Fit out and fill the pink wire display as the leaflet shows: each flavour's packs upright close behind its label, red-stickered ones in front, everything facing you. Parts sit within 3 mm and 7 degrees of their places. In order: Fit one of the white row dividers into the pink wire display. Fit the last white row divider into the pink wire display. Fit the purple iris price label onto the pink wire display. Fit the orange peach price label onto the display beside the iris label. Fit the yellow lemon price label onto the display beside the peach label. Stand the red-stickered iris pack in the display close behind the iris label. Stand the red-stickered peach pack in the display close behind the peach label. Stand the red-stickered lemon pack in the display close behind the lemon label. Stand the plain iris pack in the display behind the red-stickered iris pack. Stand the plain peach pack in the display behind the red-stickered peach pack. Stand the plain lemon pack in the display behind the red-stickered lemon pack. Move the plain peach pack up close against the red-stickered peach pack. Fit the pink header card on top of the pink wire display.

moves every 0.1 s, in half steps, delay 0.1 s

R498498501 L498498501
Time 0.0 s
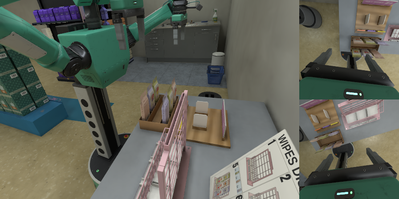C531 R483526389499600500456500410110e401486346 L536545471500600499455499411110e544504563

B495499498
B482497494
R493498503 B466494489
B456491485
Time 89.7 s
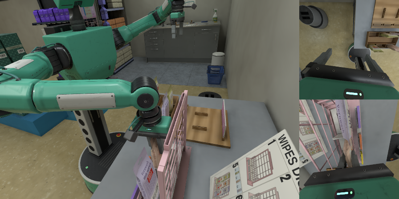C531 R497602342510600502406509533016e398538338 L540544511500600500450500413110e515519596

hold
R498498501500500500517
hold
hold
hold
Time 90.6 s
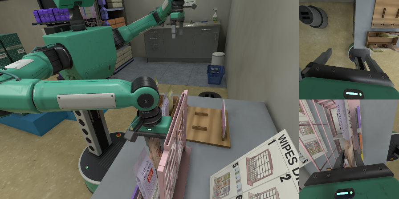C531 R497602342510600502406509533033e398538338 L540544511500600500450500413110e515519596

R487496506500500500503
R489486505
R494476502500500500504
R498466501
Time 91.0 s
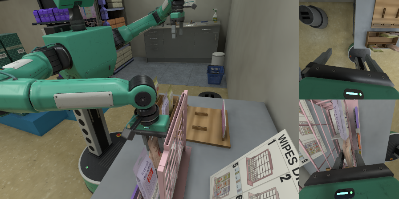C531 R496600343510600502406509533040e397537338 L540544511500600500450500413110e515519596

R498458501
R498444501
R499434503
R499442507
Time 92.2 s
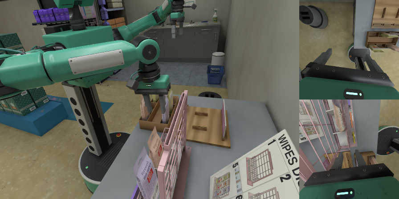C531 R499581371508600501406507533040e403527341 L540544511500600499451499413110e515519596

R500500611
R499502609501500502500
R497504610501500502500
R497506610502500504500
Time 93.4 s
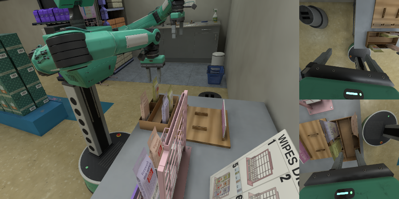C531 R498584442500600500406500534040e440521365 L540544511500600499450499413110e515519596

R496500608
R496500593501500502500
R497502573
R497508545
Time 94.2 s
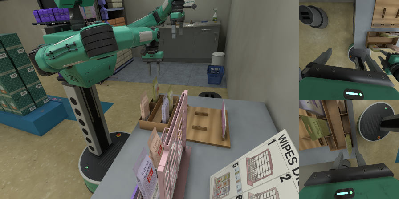C531 R498587468499600500406499534040e456520385 L540544511500600499450499413110e515519596

hold
hold
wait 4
R497498497
hold
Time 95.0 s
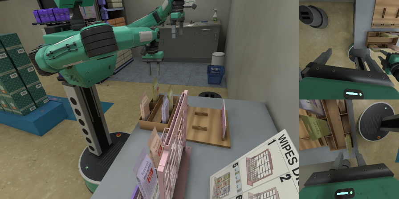C531 R498587468499600500406499534040e456520385 L540544511500600499450499413110e515519596

hold
hold
R497510497
R496528495501498497497
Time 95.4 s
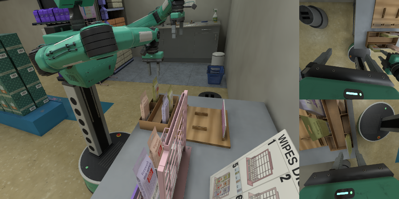C531 R498587468499600500406499534040e456520385 L540544511500600499450499413110e515519596

R495552493
R496570495502500499497
R497578497500500500500
R498576501500500500497
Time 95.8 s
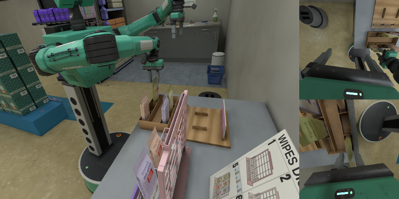C531 R497600467499600501406499533033e456526384 L540544511500600499450499413110e515519596

R498558501
R496538500
R497516499
hold
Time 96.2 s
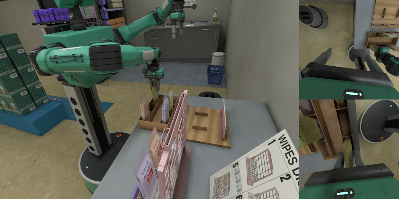C531 R497611467499600501406499533030e458534384 L540544511500600499450499413110e515519596

R497498499
R497498499499500498497
hold
hold
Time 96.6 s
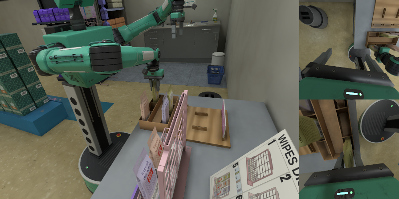C531 R497611467500600501406500533027e458534384 L540544511500600499450499413110e515519596

R496498500500500500497
hold
R497498499500500500497
hold
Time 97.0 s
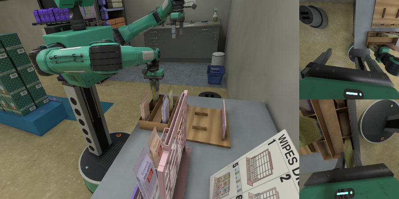C531 R497611467500600501406500533022e458534384 L540544511500600499450499413110e515519596

R497498499500500500497
hold
R497498499500500500497
hold
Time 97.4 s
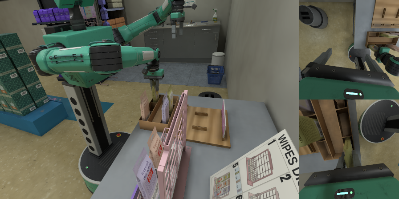C531 R497611467500600500406500533019e458534385 L540544511500600499450499413110e515519596

R497498499502500499497
hold
R497498499500500500500
hold
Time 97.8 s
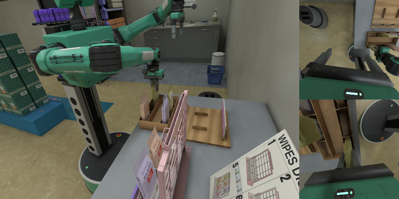C531 R497611467500600501406499533018e458534384 L540544511500600499450499413110e515519596

hold
hold
hold
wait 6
R496498500500500500497
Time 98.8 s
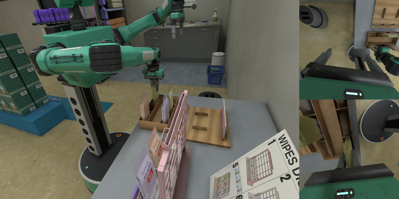C531 R497611467500600501406499533017e458534384 L540544511500600499450499413110e515519596

hold
R498498501
hold
hold
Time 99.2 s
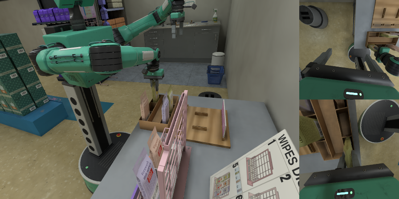C531 R497611467500600501406499533016e458534384 L540544511500600499450499413110e515519596

R497490499
R497478499
R497454499e496470500
R496428500
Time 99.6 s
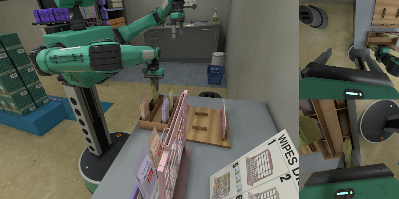C531 R497609467500600501406499533016e458533384 L540544511500600499450499413110e515519596

R497406497500504500500
R498398490500508500500
R501402476500520500500
R501412461500536500500
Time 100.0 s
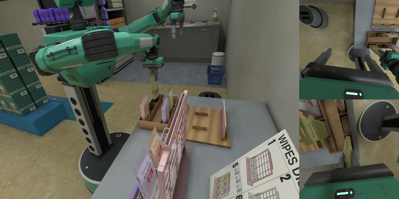C531 R497591467500600501407499536016e455523383 L540544511500600499450499413110e515519596

R500430450502548499500
R501446447503552501500
R499456448501554502500
R499460448501554502500
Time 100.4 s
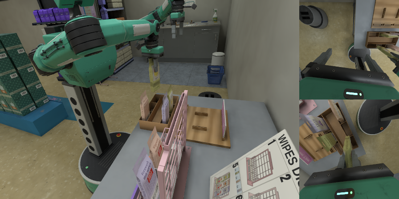C531 R498576457500600502423499563016e448514377 L540544511500600499450499413110e515519596

R501464445500554500500e465472474
R502466443500554500500
R499466442500554500500
R499470442500552500500
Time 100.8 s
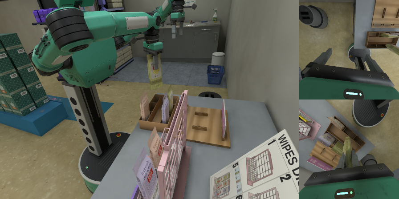C531 R499568446499600502454498589016e440508371 L540544511500600499451499413110e515519596

R501470441502552499500
R500472439503554501500
R500474439503554501500
R500476439500552500500
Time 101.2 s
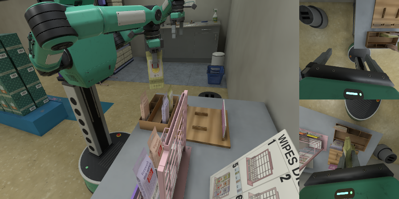C531 R500562433500600503492497600016e432505365 L540544511500600499450499413110e515519596

R500478439500552500500e466484482
R500478439502554499500
R501480436502554499500
R500484435500552500500
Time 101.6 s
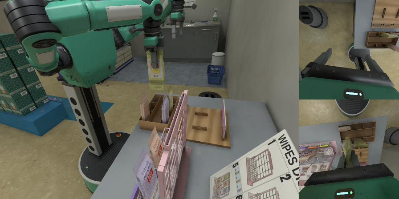C531 R500558420501600504532496595016e425502361 L540544511500600499450499413110e515519596

R500486435499552498500
R499488437501554497500
R499490437502554499500
R500492435502552499500e476494491
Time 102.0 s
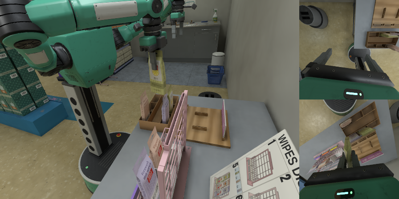C531 R501555406503600504567495574016e418501357 L540544511500600499450499413110e515519596

R501496432499552498500
R500500435499554498500
R500504435501554497500
R500508435501552497500
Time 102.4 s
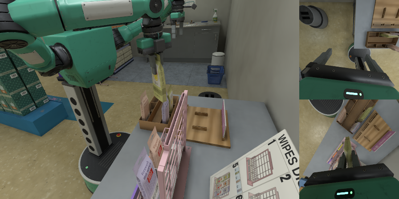C531 R502555392505600503590495543016e412500354 L540544511500600499450499413110e515519596

R500514435499552498500
R500518439499554498500
R501528441499554498500
R500538439501552497500e499512492
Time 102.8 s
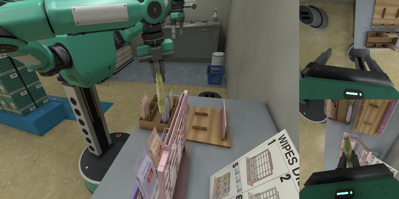C531 R503557380506600501599494509016e408502352 L540544511500600499450499413110e515519596

R501552445502544499500e501516491
R500564454500532500500
R500560470499520498500
R498544486
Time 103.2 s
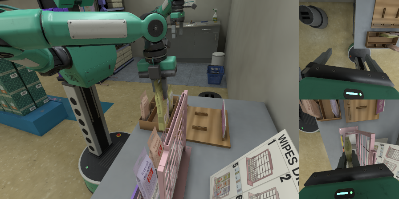C531 R504569366507600499596493471016e407505350 L540544511500600499450499413110e515519596

R497522497
R498506501
R498498501500500500500
hold
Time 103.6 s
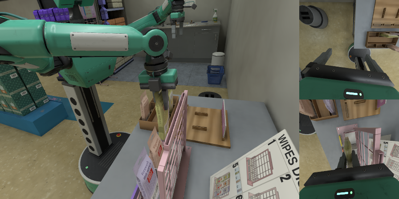C531 R504575364507600499594492468016e407508348 L540544511500600500450500413110e515519596

hold
hold
hold
hold
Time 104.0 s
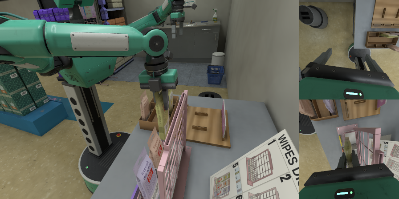C531 R504576364507600499594493468016e408508348 L540544511500600499450499413110e515519596

R497496503
hold
R498498501
hold
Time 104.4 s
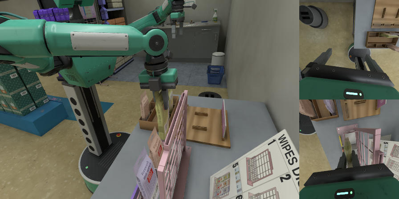C531 R504575365507600499594493468016e408508348 L540544511500600499450499413110e515519596

hold
hold
hold
hold
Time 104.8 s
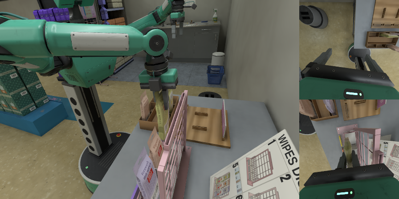C531 R504575365507600499594493468016e408508348 L540544511500600499450499413110e515519596

hold
hold
hold
hold
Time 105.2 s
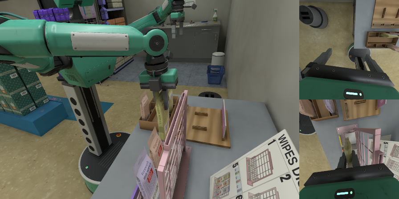C531 R504575365507600499594493468016e408508348 L540544511500600499450499413110e515519596

hold
hold
hold
hold
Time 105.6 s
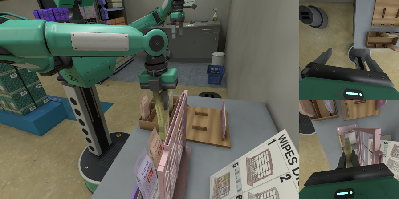C531 R504575365507600499594493468016e408508348 L540544511500600499450499413110e515519596

hold
hold
hold
hold
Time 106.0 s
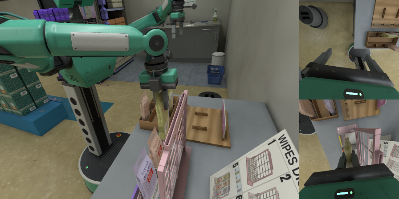C531 R504575365507600499594493468016e408508348 L540544511500600499450499413110e515519596

hold
hold
hold
hold
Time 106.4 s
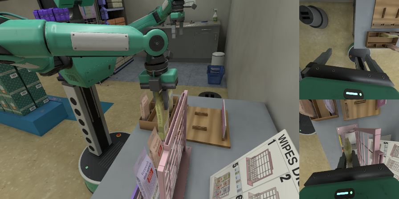C531 R504575365507600499594493468016e408508348 L540544511500600499450499413110e515519596

hold
hold
hold
hold
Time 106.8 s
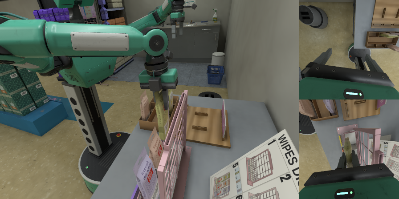C531 R504575365507600499594493468016e408508348 L540544511500600499450499413110e515519596

hold
hold
hold
hold
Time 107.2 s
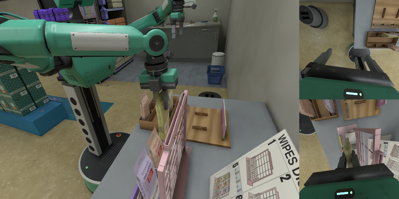C531 R504575365507600499594493468016e408508348 L540544511500600499450499413110e515519596

hold
hold
hold
hold
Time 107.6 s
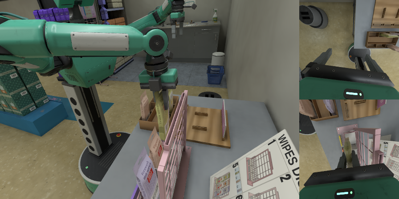C531 R504575365507600499594493468016e408508348 L540544511500600499450499413110e515519596

hold
hold
hold
R500506500499502498500
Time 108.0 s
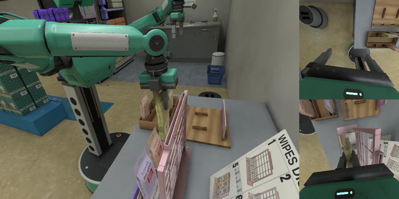C531 R504575365507600499594493468016e408508348 L540544511500600499450499413110e515519596

R504518500
R504540500
R503558501497500499500
R498574501
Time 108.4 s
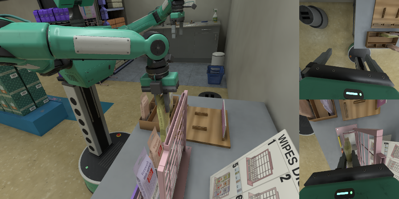C531 R505580365508600498594492467016e409510348 L540544511500600499450499413110e515519596

R496580502
R496570500e514528498
R497552499
R498534501
